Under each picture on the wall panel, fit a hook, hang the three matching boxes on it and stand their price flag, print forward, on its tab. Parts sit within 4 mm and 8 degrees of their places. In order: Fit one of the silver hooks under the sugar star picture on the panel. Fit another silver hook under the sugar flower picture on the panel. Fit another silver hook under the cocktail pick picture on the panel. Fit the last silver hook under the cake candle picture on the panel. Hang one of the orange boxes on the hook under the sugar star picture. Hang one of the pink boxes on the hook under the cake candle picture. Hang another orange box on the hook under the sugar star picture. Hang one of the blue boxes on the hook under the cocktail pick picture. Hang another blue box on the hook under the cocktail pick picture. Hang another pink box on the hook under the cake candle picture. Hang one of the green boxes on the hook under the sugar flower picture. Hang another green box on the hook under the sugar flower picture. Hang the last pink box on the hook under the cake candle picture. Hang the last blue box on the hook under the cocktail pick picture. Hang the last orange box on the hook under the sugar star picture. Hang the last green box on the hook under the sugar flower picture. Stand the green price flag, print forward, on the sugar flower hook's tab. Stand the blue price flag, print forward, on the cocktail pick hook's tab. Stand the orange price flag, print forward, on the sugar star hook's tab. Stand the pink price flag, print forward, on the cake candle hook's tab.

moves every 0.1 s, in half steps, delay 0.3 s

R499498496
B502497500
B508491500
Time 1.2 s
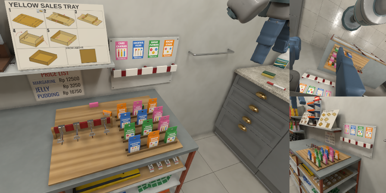C535 R584537359500600499413500450090e568474265

R500498500 B517482500
B526473500
B532466500
B537460500
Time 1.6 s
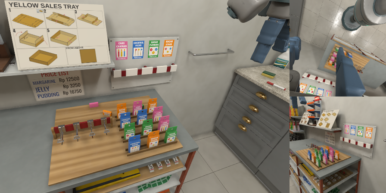C535 R584537361500600500413500450090e569474267

B541456500
B544454500
B545453500
B543454500
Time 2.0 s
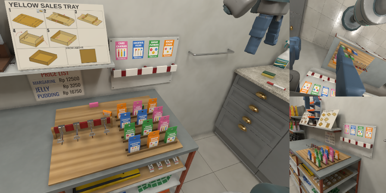C535 R590537382500600499413500450090e574474286

B539458500
B535463500
B529469500
B521477500
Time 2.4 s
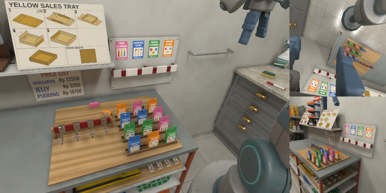C535 R599537409500600499413499450090e582474312

B513486500
hold
hold
hold
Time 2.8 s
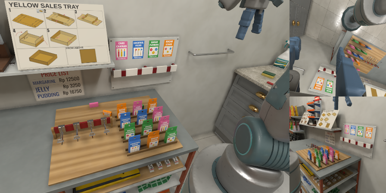C535 R604537425500600499413499450090e587474330

hold
hold
hold
hold
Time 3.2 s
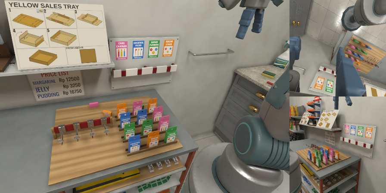C535 R603537424500600499413500450090e588474331

hold
R499504496
R499518498e499518503
R499534498e499536503
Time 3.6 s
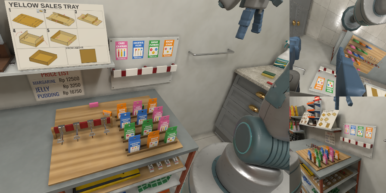C535 R604537425500600499413500450090e588474332

R499544496e499544503
R499540496e500542500
R499530496e501542502
R498514497e499526503
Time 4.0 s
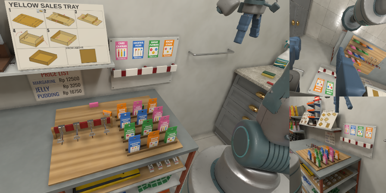C535 R604543425500600499413500450090e588478332

hold
hold
hold
hold
